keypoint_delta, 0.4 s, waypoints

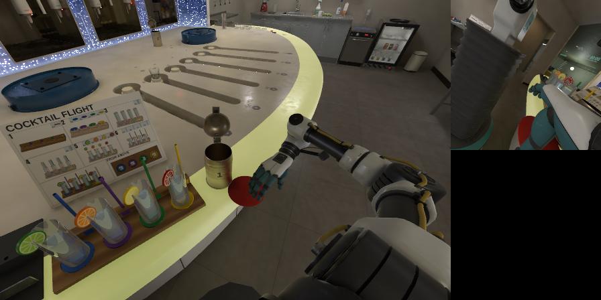R 149 535 380, -24 90 -37, -70 -42 -58, 96, tips 15 -24 116, 21 118 117, 4 119 118, -13 119 114, -28 114 95. Base. Head -35 41. Camera 595, 0 67 74, 100 0 0

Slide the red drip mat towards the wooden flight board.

R501500480484490603536550537t500500500i500500500m500500500r500500500l500501499 B500500500 E501500
